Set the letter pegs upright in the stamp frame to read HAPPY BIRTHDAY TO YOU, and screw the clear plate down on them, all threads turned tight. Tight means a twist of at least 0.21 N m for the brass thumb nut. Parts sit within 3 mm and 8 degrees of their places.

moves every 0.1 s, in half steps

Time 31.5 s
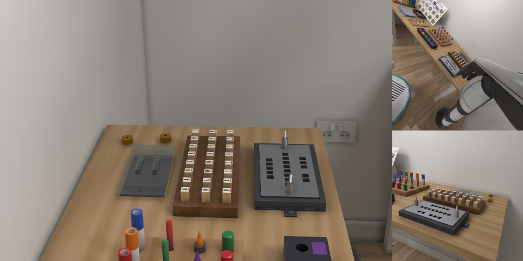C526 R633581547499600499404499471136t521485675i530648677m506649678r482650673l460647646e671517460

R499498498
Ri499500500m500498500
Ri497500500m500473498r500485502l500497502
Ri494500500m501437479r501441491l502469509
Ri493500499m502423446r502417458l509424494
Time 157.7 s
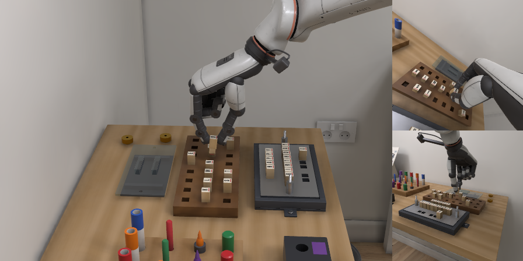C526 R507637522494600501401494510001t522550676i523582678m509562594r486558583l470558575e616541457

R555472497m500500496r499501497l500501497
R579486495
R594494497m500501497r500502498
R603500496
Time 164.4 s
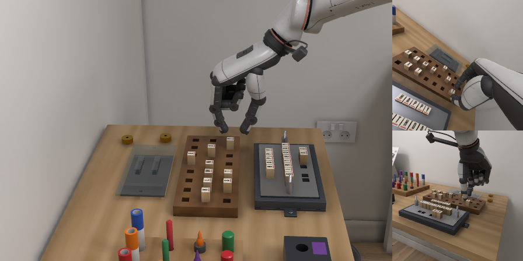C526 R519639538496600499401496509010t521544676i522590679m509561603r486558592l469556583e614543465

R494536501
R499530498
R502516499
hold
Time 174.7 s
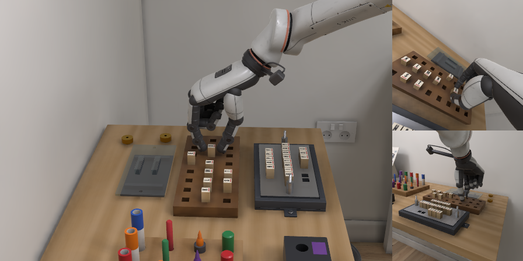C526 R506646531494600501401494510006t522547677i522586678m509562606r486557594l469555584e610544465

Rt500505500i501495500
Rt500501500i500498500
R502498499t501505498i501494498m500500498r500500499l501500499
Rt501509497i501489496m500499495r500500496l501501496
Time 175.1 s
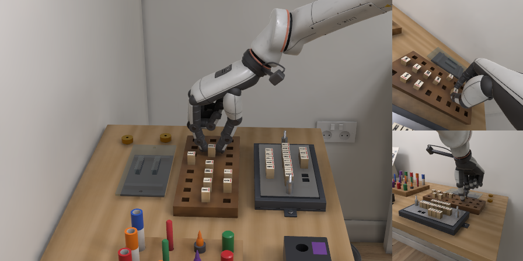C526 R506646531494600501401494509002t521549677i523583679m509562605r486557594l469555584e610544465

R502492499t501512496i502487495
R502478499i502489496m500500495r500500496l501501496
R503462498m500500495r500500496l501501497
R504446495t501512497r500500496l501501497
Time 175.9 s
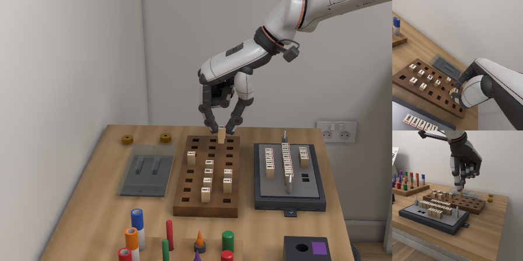C526 R513633526494600501401493510000t521550676i523582678m509562594r486558584l470558575e619540456

R586496445
R591500442m500501497r499501497l500501498
R592500444
R592500447498498497500m500502498r500502499
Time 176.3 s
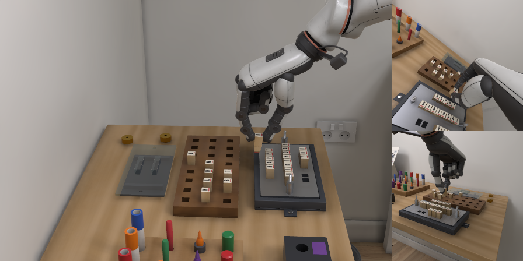C526 R532632515492600502401492510001t521550676i523582678m509563591r486559580l469559573e633538441

R593502453
R590504467
R575512480m500500499r500502499
R548526490
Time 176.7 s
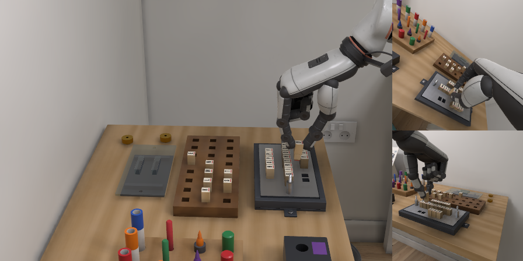C526 R549633508492600502401492509002t521550676i523582678m509564589r486560580l469559573e642540426

R521534496
R506532499
R502524499
R500512500
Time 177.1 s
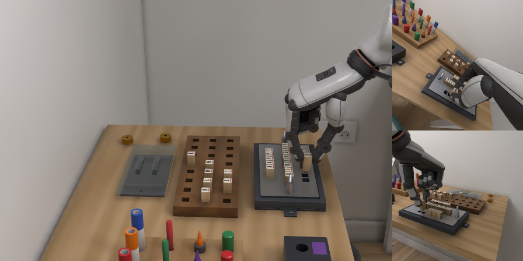C526 R554640507494600501401494509002t521550676i523582678m509564589r486561579l469559573e641539427

hold
hold
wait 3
R498500501
hold
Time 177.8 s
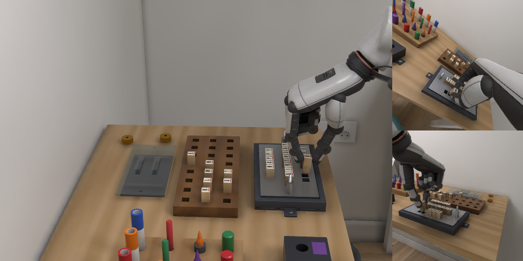C526 R554640507494600501401494509002t521550676i523582678m509564589r486561579l469559573e641539428

hold
R499500498
hold
R500502500499500498500
R498504501499500494500
R498508501500502493500
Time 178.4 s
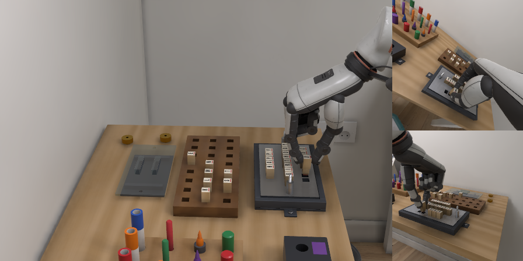C526 R554641507496600500400496509002t521550676i523582678m509564589r486561579l469559573e641539429

R498508501501502495500
R500510500
R500510500
R500510500t502512497
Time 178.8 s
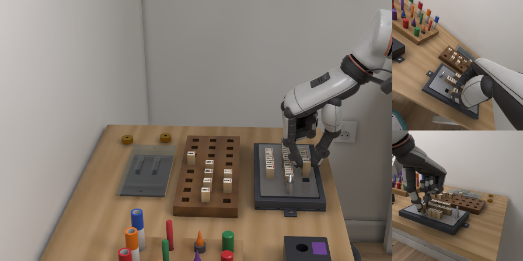C526 R554643507499600501401499510002t521550676i523582678m509564589r486561579l469559573e640539430

R500510500
R500510500
R502510499
R502508499
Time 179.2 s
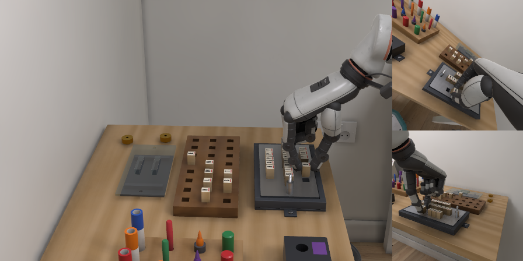C526 R554646507499600501401498510002t522550677i523582678m509564589r486561579l469559573e640539431

hold
hold
R500500500
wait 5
Rt501506498i501494498
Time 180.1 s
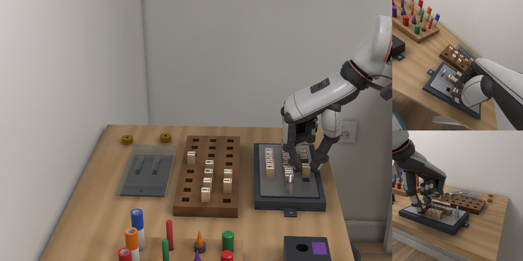C526 R554646507498600501401498510001t522551677i523583678m509564589r486561579l469559573e640539431

Rt499500500i500499500
Rt500499500i500501500
Rt500498500i500502500
Rt500498500i499502500
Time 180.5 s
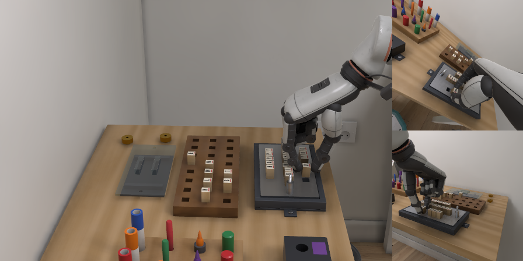C526 R554646507498600501401498510004t522548677i523584678m509564589r486561579l469559573e640539431

Rt500498500i499503500
Ri499504500
hold
Ri499505501
hold
Ri499505501
Ri499506501
R497500499
R497492499
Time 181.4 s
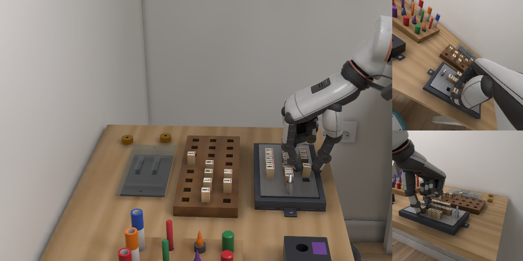C526 R554646507498600501400498510006t521547677i523585677m509564589r486561579l469559573e640539431

R497480499i499507502
R495468499
R487458498i500503501
R470460497t500499500i500499500m500500503r500499502l500499502
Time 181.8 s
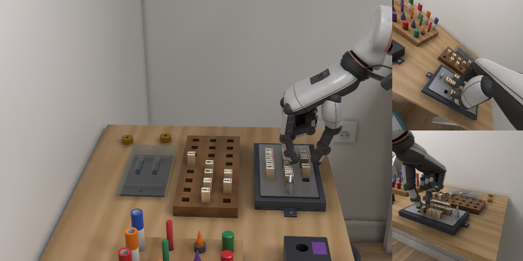C526 R553640507498600501401498510010t521547677i522591679m509564589r486561579l469559573e641539429

R445472494499498503500i500496499m500499507r500498506l501497504
R422486491m500496508r500495507l500498504
R410494491499500503500m500499509r500498508l501498507
R403498491500500504500
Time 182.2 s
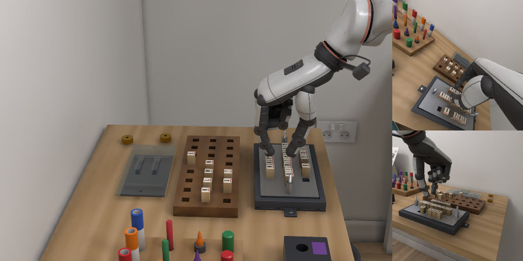C526 R538636505498600500400498509007t521546677i522588678m509561597r486557587l469557578e638538436

R402500489501500506500m499501506r500501505l500500504
R409506489500500507500r500500503l500500503
R424516490500500507500m500500503r500500503
R448528492m500500503r500499502l501500502
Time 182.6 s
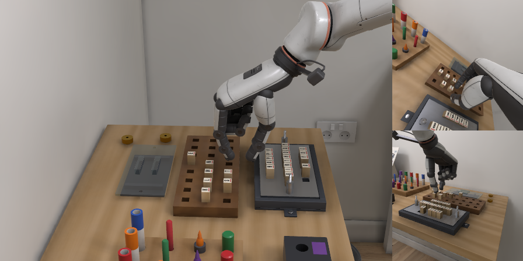C526 R520637504496600500400496509007t521546677i522588678m509561603r486558592l469556583e629538445

R474538495l501499502
R493538500
R500530500
R502518499
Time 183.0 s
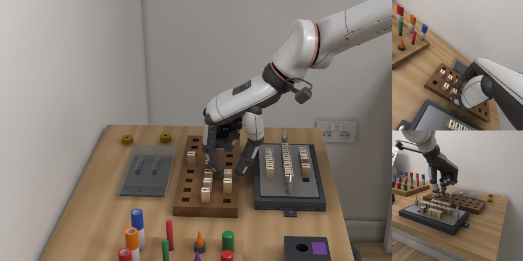C526 R514644503495600500401495509007t521546677i522587678m509561605r486557594l470555585e625538448

hold
hold
hold
hold
Rt500503500i500498500
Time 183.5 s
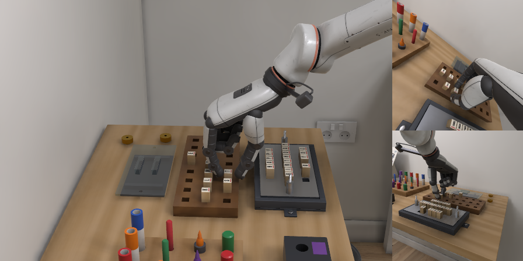C526 R515646503494600500401494509007t521546677i522587678m509561605r486557594l470555585e625538448

Rt500505500i500495500
Rt500505500
Rt500505500i501495500
Rt500502499i500497499
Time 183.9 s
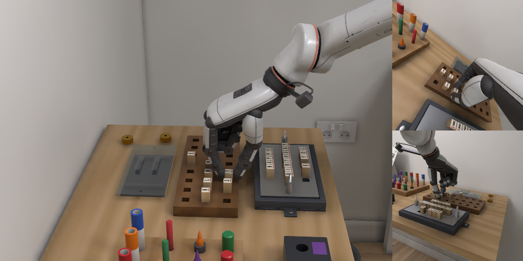C526 R514646503494600500401494509002t522550677i522584679m509561606r486557594l470555585e625538448

Rt500507497i501493497m500500497r500501497l500501497
Rt501511496i502488496m500499495r500500496l501500496
Rt501513496r500500496l501501496
R500498500t501512497m500500495r500500496l501501496
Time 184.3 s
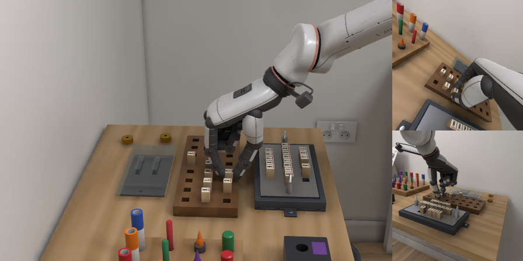C526 R514646503494600500401494509000t522551676i523583678m509561601r486557590l470556581e625538448

R500486500m500500495r499500496l501501496
R502470499r499500496
R504452500m500500496r500501496l500501497
R509444499m500500496r500501496l500501497
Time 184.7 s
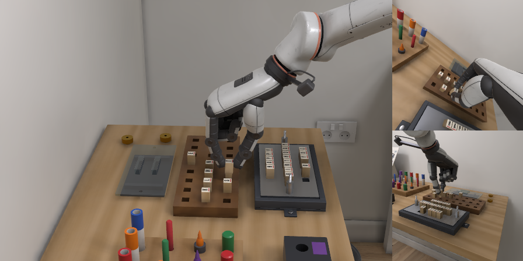C526 R515639503494600501401494509000t522551676i523583678m509561596r486557584l470557576e627538446

R526452501
R550468498i501488496m500500496r499501497l500501497
R575486497
R594494497m500501497r500502498l500501498
